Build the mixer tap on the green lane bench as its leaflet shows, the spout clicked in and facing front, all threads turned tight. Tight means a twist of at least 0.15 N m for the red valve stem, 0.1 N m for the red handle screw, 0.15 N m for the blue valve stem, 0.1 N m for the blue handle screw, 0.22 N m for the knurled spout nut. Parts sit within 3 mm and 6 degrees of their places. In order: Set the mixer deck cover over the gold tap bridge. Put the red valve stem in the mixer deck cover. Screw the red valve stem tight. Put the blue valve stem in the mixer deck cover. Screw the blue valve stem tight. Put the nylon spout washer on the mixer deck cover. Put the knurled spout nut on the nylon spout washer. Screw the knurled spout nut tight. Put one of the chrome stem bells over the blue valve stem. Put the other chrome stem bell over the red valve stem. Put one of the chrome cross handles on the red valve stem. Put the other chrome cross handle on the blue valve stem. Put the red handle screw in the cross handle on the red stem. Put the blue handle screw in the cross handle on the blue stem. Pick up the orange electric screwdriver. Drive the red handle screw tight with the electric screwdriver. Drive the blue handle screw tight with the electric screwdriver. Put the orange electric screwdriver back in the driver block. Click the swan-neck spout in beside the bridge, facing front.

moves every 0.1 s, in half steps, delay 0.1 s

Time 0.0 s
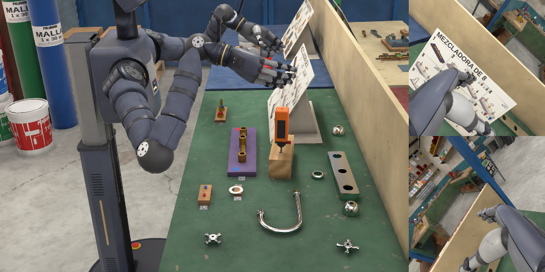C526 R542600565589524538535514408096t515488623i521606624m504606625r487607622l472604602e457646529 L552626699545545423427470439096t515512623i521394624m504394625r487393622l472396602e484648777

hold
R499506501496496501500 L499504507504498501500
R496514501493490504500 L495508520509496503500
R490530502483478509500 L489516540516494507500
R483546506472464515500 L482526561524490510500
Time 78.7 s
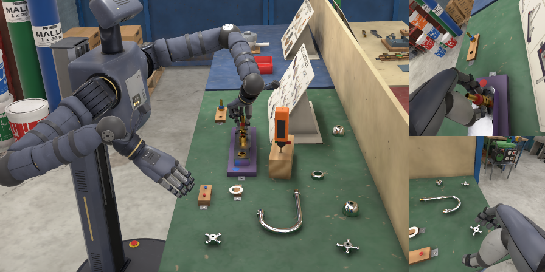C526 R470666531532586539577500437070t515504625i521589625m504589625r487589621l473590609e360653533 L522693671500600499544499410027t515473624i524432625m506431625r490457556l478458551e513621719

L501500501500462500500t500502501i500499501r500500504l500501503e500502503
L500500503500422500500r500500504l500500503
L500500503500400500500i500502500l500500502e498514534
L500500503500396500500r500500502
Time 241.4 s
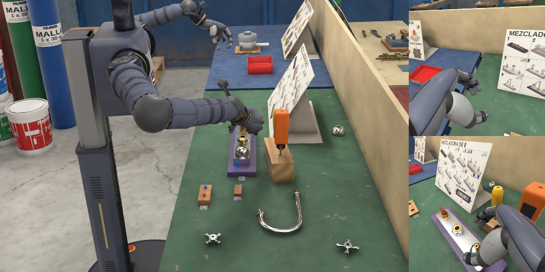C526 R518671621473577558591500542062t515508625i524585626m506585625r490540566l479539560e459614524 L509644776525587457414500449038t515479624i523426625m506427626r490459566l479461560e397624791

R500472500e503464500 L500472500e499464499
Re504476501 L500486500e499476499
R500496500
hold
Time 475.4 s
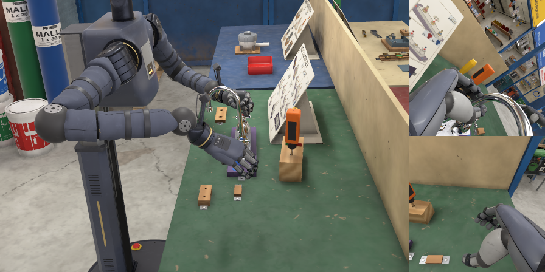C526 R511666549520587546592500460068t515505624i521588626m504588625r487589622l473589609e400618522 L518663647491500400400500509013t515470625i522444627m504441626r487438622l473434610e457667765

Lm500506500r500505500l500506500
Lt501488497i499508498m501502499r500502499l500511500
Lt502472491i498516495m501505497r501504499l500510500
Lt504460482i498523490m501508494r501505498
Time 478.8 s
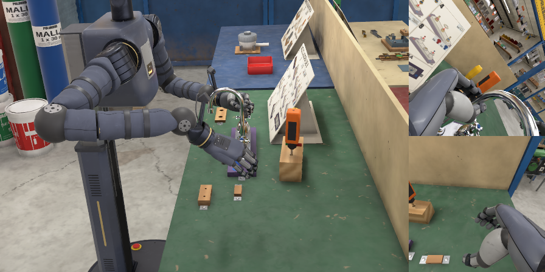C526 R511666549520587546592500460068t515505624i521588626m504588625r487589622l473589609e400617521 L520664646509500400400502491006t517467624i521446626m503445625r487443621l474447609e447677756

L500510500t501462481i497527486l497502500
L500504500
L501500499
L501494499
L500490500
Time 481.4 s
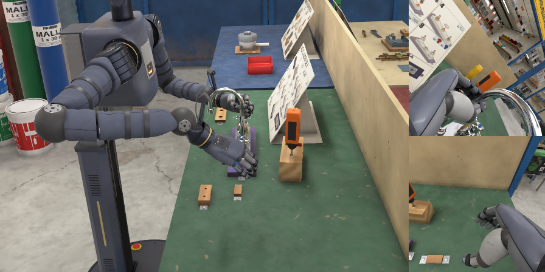C526 R511666549520587546592500460068t515505624i521588626m504588625r487589622l473589609e400617521 L520665646509500400400502491005t519466624i522447626m504446625r488444621l475447610e446677755

L500500500
L500496500
L500490500
L500486500
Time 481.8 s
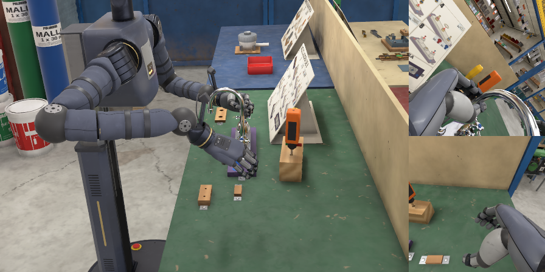C526 R511666549520587546592500460068t515505624i521588626m504588625r487589622l473589609e400617521 L520665646509501400400501491005t517466624i522447626m504446625r488443621l473447610e447677756

L500486500t504462480r500505498l501505498
hold
Lt506462480i498523489l504505498
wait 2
L499496501t508462480m501508496l505504498
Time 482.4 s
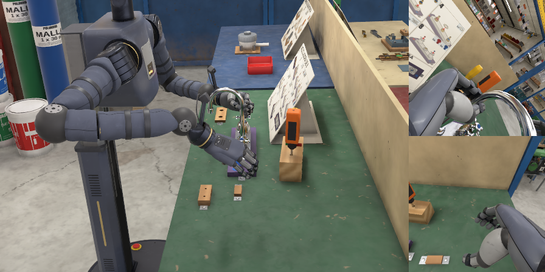C526 R511666549520587546592500460068t515505624i521588626m504588625r487589622l473589609e399617522 L520664646509501400400501491005t515466624i520447626m504446624r487444621l472446610e448676757

L499502501t506470487i499517492m501506497r501503499l504503499
L500502500t502489497i500506498m500502499r500501500l501501500
Lt499501500i498499500m499499500r500499500l499499500
L499500501t499502500i495498500m499498500r500497500l499498500
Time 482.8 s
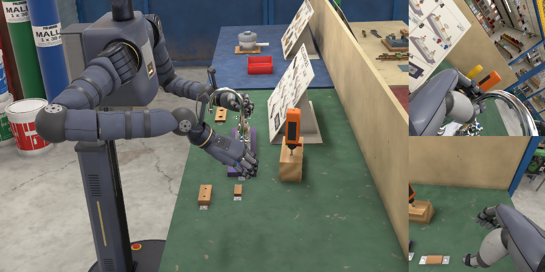C526 R511666549520587546592500460068t515505624i521588626m504588625r487589622l473589609e400617522 L520664646509501400400501491005t516467624i526447626m504446625r487444621l473446610e447676756

Lt500503500i499497500m500496500r500496500l500498500
Lt500503500i499496500m500496500r500495500l501497500
Lt500510500i499484499m500488500r500490500l501482500
Lt500517500i499477499m500486500r500488500l502475499
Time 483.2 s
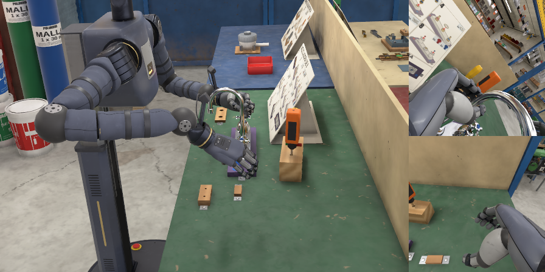C526 R511666549520587546592500460068t515505624i521588626m504588625r487589622l473589609e400617521 L520664646509500400400500491012t514470624i521444626m504442625r487440622l472443610e447676756

L500502500t501514500i500481499m500482500r500483500l501480499
Li501489500r500488500l501489499
Lt500502500i501497500
hold
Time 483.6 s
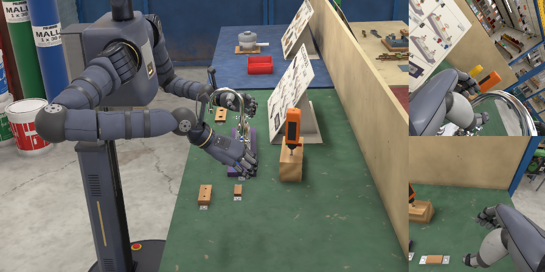C526 R511666549520587546592500460068t515505624i521588626m504588625r487589622l473589609e400617521 L520664646510500400400500490048t515485624i520422625m503423625r487422622l473419609e447677756

hold
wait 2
L499498507
L499496516
L496492530
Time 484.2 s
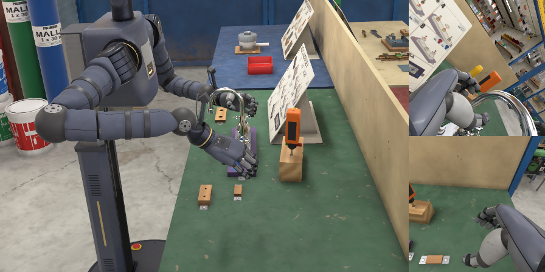C526 R511666549520587546592500460068t515505624i521588626m504588625r487589622l473589609e400617521 L520664647510500400400500490050t515486624i521421625m503421625r487420622l473418609e447676757

L495488542
L497482555507500501500
L495474562513502501500
L498468568521502501500e531400592
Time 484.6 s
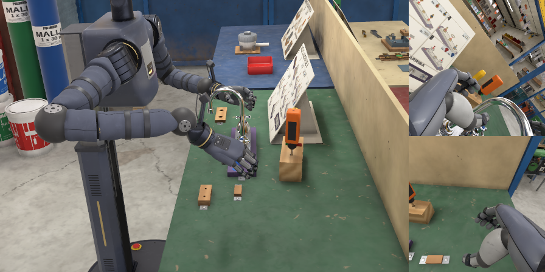C526 R511666549520587546592500460068t515505624i521588626m504588625r487589622l473589609e400617521 L519661657509504401400500491050t515486624i521421625m503421625r487420622l473418609e445670765

L500466569528504502500
L500464569531504502500
L501462568533504504500
L499464561531504502500
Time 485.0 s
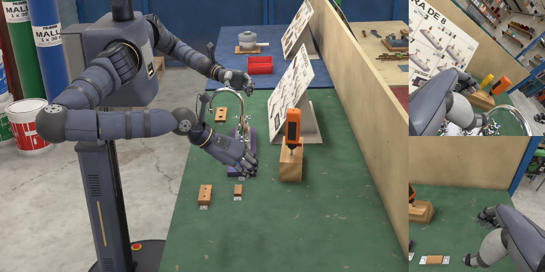C526 R511666549520587546592500460068t515505624i521588626m504588625r487589622l473589609e400618522 L519655672507524403400500493050t515486624i521421625m503421625r487420622l473418609e452645784

L499470555527502501500
L499480538518502501500
L500486523511502500500
L500494511506502500500
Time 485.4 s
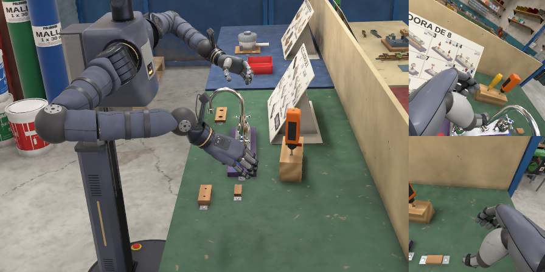C526 R511666549520587546592500460068t515505624i521588626m504588625r487589622l473589609e400618522 L519649682505541409400500495050t515486624i521421625m503421625r487420622l473418609e452620792

hold
hold
hold
hold
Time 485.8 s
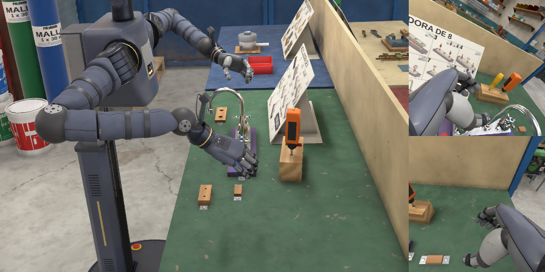C526 R511666549520587546592500460068t515505624i521588626m504588625r487589622l473589609e400618522 L519649683504542409400500495050t515486624i521421625m503421625r487420622l473418609e451617792

hold
hold
hold
hold
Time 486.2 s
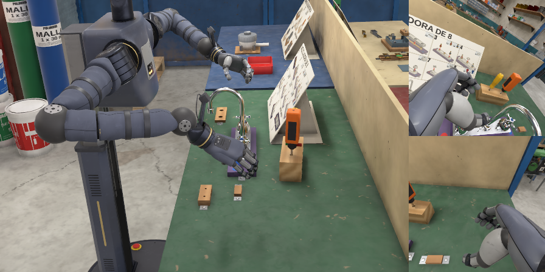C526 R511666549520587546592500460068t515505624i521588626m504588625r487589622l473589609e400618522 L519649683504542409400500495050t515486624i521421625m503421625r487420622l473418609e451617792

hold
hold
hold
hold
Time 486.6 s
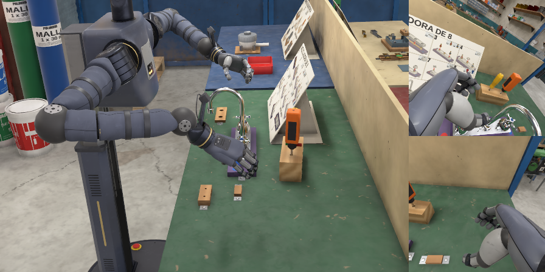C526 R511666549520587546592500460068t515505624i521588626m504588625r487589622l473589609e400618522 L519649683504542409400500495050t515486624i521421625m503421625r487420622l473418609e451617792

done
